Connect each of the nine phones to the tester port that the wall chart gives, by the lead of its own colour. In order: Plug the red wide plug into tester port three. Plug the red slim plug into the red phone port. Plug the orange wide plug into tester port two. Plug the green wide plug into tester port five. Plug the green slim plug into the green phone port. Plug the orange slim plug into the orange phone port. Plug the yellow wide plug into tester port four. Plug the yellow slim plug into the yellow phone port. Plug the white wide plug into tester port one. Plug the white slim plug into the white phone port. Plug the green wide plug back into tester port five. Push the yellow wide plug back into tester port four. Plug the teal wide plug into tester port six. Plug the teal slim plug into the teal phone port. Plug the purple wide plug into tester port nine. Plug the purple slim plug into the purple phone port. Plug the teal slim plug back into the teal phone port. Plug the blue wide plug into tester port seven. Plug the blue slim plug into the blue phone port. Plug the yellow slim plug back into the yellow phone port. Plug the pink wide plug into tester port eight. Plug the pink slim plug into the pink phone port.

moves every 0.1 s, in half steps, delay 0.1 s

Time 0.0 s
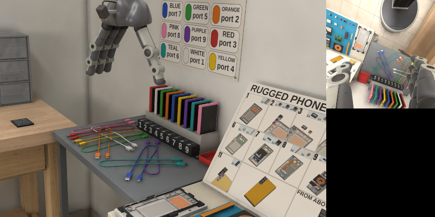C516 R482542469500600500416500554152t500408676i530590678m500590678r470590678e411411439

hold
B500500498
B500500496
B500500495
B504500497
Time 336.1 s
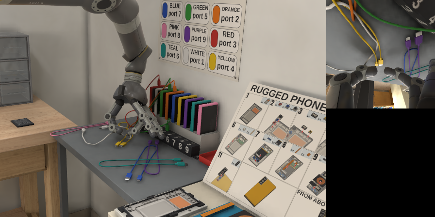C516 R474608537489591460589491455015t500480658i530625657m500518660r470625657e463494482

hold
hold
hold
hold
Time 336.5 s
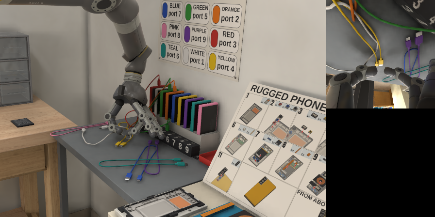C516 R474608537489591460589491455015t500480658i530625657m500518660r470625657e463494482

hold
R512514508500494500500
R522526514500488500500
R516528512500490500500
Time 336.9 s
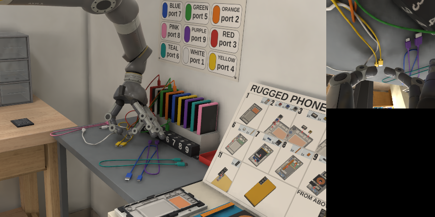C516 R475609538490591460590491457015t500480658i530625657m500518660r470625657e463496483

R509522505500494500500
R503518500
R499516502
R490510499
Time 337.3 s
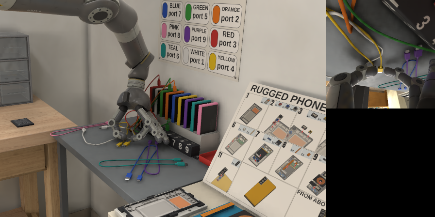C516 R477614540491591459592492461015t500480658i530625657m500518660r470625657e461501486

R487502497
R489500491
R493500486t500498501
hold
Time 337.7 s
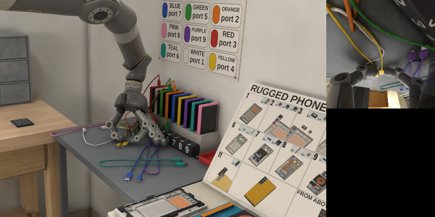C516 R475615539492591459592491461014t500481657i530625657m500518660r470625657e462501485

R498500496
hold
Rt500498501
hold
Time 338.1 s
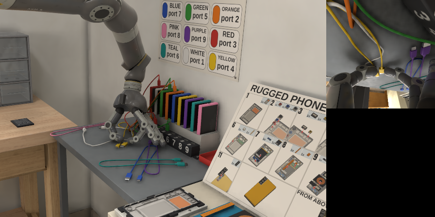C516 R475615538491591459592491461015t500480657i530625657m500518660r470625657e462500484

Rt500504501m500495500
hold
Rm500495500
R502502501t500504500m500494500
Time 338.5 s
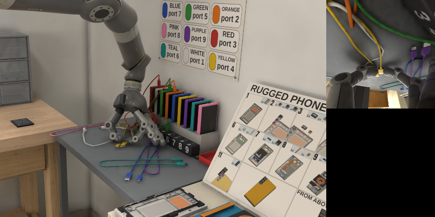C516 R475615538491591459592492461010t500482658i530625657m500515660r470625657e462500484

Rt500501499m500496498
Rt500505497i500495504m500489494r500495504
Rt500510494i500493506m500483489r500493506
Rt500512493i500493506m500481488r500492506
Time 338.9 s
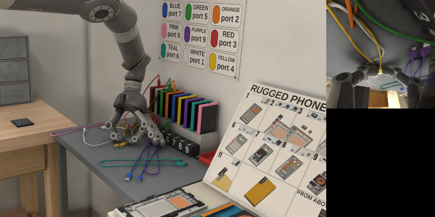C516 R475615538491591459592491461007t500483658i530624658m500514661r470624658e462500484

Ri500492506r500492506
Ri500492506r500492506
Ri500492506m500480488r500492505
Ri500492505r500492505
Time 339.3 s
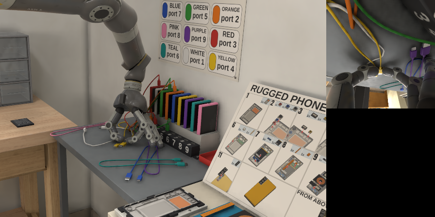C516 R475615538492591459592491461007t500483658i530616664m500514661r470614665e462500484

R498496499i500492505r500492505
R498484499i500492505r500492505
R500476500i500492505r500492504
R500472500i500492505r500492504e505488494
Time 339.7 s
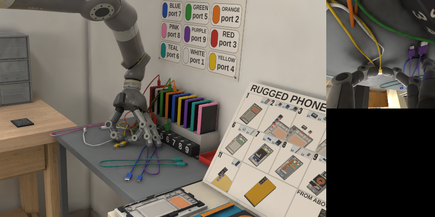C516 R475614538492591459592491462007t500483658i530609669m500514661r470604671e462498484

R500478500i500492505r500493503
R501490498i500492504
hold
hold
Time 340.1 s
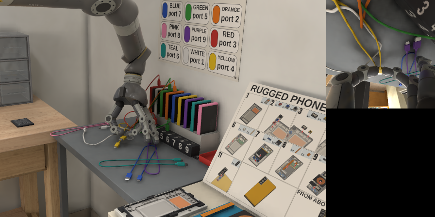C516 R475609538492591459592491461007t500483658i530600674m500514661r470595675e463496482

Ri500497501
hold
hold
hold
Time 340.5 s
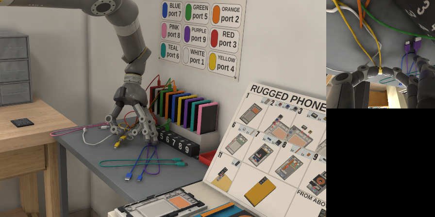C516 R475609538491591459592491461007t500483658i530595676m500514661r470595676e463496483

hold
hold
hold
hold
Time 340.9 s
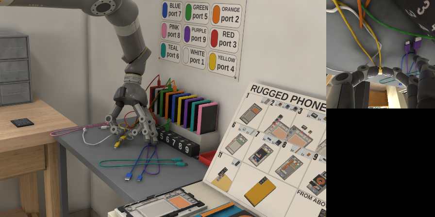C516 R475609538491591459592491461007t500483658i530595676m500514661r470595676e463496483

hold
hold
hold
hold
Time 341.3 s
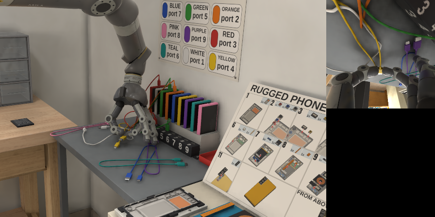C516 R475609538491591459592491461007t500483658i530595676m500514661r470595676e463496483

hold
hold
hold
hold
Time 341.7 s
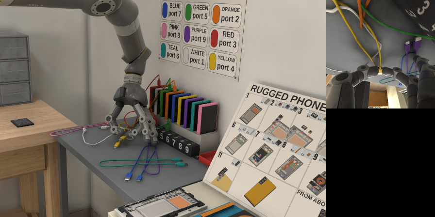C516 R475609538491591459592491461007t500483658i530595676m500514661r470595676e463496483

hold
R500486500508502497500
R498472499518506492500
R503462497525510487500
